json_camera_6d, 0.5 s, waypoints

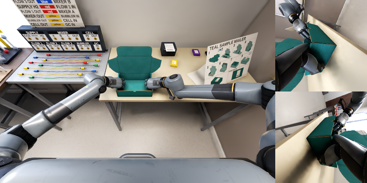R 94 -42 757, 0 -5 100, -100 0 0, 3, tips 17 38 122, 24 57 123, 6 58 123, -14 58 120. L -133 -46 760, -1 -4 100, -100 0 -1, 3, tips 16 -38 122, 25 -58 123, 6 -59 124, -14 -59 122. Base. Head 0 55. Camera 1480, 0 -57 -82
{"right": {"position": [0.094, -0.042, 0.757], "rotation": [0.001, 0.999, 0.049, -1.000, 0.001, -0.001], "gripper": 0.003, "thumb": [0.017, 0.038, 0.122], "index": [0.024, 0.057, 0.123], "middle": [0.006, 0.058, 0.123], "ring": [-0.014, 0.058, 0.120]}, "left": {"position": [-0.133, -0.046, 0.760], "rotation": [-0.002, 0.999, 0.039, -1.000, -0.002, -0.005], "gripper": 0.003, "thumb": [0.016, -0.038, 0.122], "index": [0.025, -0.058, 0.123], "middle": [0.006, -0.059, 0.124], "ring": [-0.014, -0.059, 0.122]}, "base": [0.000, 0.000, 0.000], "head": [0.000, 0.962]}

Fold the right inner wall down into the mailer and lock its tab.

{"right": {"position": [0.091, -0.040, 0.759], "rotation": [0.001, 0.999, 0.042, -1.000, 0.001, -0.008], "gripper": 0.006, "thumb": [0.016, 0.037, 0.122], "index": [0.024, 0.059, 0.124], "middle": [0.006, 0.060, 0.123], "ring": [-0.014, 0.061, 0.120]}, "left": {"position": [-0.130, -0.047, 0.760], "rotation": [-0.001, 0.999, 0.044, -1.000, -0.001, -0.001], "gripper": 0.006, "thumb": [0.017, -0.037, 0.121], "index": [0.025, -0.059, 0.123], "middle": [0.006, -0.060, 0.124], "ring": [-0.014, -0.060, 0.122]}, "base": [0.000, 0.000, 0.000], "head": [0.002, 0.961]}
